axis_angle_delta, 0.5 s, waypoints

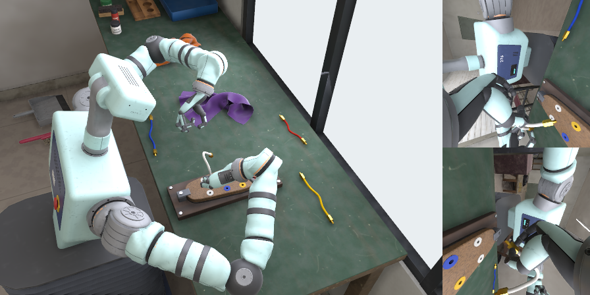R 401 -110 126, -11 73 -67, -99 -13 2, 3, tips 17 28 90, 15 48 91, 5 38 53. L 406 26 190, 0 -61 -79, 100 0 0, 15, tips 14 -20 91, 14 -59 92, 5 -37 63. Base. Camera 149 -820 1084, 25 62 -74, 93 -38 0

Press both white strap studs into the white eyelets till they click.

right position: 0.2 -0.8 2.7; rotation: -0.78 -0.13 -0.61 12.2; gripper: 0.0; thumb: -0.1 1.1 -0.6; index: 0.3 -1.1 -0.7; middle: 0.0 0.0 0.0
left position: -0.1 2.7 5.1; rotation: 0.99 -0.12 0.04 2.2; gripper: 1.5; thumb: 0.0 0.0 0.0; index: 0.0 0.0 0.0; middle: 0.0 0.0 0.0
base: 0.0 0.0 0.0
